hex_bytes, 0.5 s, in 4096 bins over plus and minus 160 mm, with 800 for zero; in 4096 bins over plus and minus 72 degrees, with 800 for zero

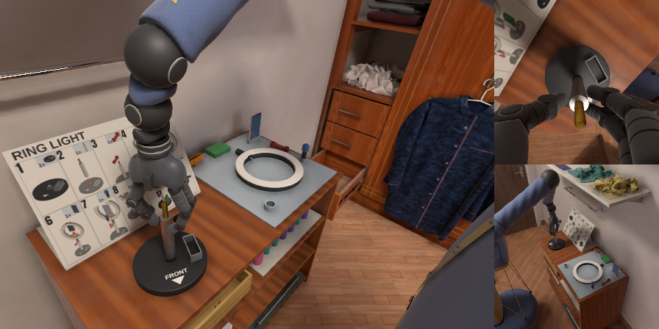R -150 462 452, 1 100 1, 99 -1 -13, 27, tips 0 -26 176, 15 24 178, -15 24 178. Base. Camera 617, 4 56 83, 100 -7 0

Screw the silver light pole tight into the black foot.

7E68117FF8007FC1D1D1F800800800800800800800800800800800800
